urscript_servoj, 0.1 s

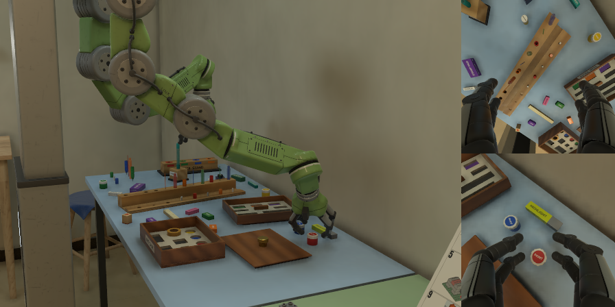R joints 11 -1 41 30 53 -64 35, 587 -174 45, 41 41 -82, 71 -71 0, 46, tips 18 -31 147, 18 31 147, -18 31 147, -18 -31 147. L joints 20 -3 26 95 107 162 -140, 437 328 209, 0 0 -100, 68 -73 0, 126, tips 18 74 147, 18 -74 147, -18 -74 147, -18 74 147. Torso joints 833. Base. Camera -194 -1405 572, 38 90 -21, 92 -39 1
servoj([0.1939, -0.0156, 0.7242, 0.5266, 0.9293, -1.1255, 0.6033]) # right
rq_move(161) # right
set_thumb([0.018, -0.031, 0.147]) # right
set_index([0.018, 0.031, 0.147]) # right
set_middle([-0.018, 0.031, 0.147]) # right
set_ring([-0.018, -0.031, 0.147]) # right
servoj([0.3536, -0.0479, 0.4492, 1.6546, 1.8733, 2.8319, -2.4431]) # left
rq_move(0) # left
set_thumb([0.018, 0.074, 0.147]) # left
set_index([0.018, -0.074, 0.147]) # left
set_middle([-0.018, -0.074, 0.147]) # left
set_ring([-0.018, 0.074, 0.147]) # left
set_torso([0.833])
set_base([0.000, 0.000, 0.0000])

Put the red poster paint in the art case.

servoj([0.1935, -0.0136, 0.7163, 0.5251, 0.9275, -1.1149, 0.5951]) # right
set_thumb([0.018, -0.030, 0.147]) # right
servoj([0.3542, -0.0501, 0.4509, 1.6554, 1.8725, 2.8330, -2.4446]) # left
set_base([0.000, 0.000, -0.0002])
